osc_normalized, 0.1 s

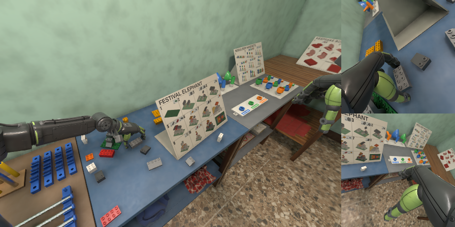R 451 -308 356, -1 0 -100, 100 1 -1, 96, tips 15 -12 123, 21 106 124, 4 106 125, -13 107 122, -28 104 102. L 522 270 23, 1 0 -100, -77 64 0, 79, tips 15 0 125, 24 -94 125, 6 -94 126, -10 -40 66, -22 -39 60. Base. Camera 106 14 597, 75 13 -65, 17 -99 0

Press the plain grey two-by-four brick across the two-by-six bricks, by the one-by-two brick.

[0.000, 0.000, 0.000, 0.000, 0.000, 0.000, -1.00, 0.000, 0.000, 0.000, 0.000, 0.000, 0.000, 0.000, 0.000, 0.000, 0.000, 0.000, 0.000, 0.000, 0.000, 0.000, 0.000, -0.001, -0.003, 0.000, 0.000, 0.000, -0.65, 0.000, 0.000, 0.000, 0.000, 0.000, 0.000, 0.000, 0.000, 0.000, 0.000, 0.000, 0.000, 0.000, 0.000, 0.000, 0.000, 0.000, 0.000]
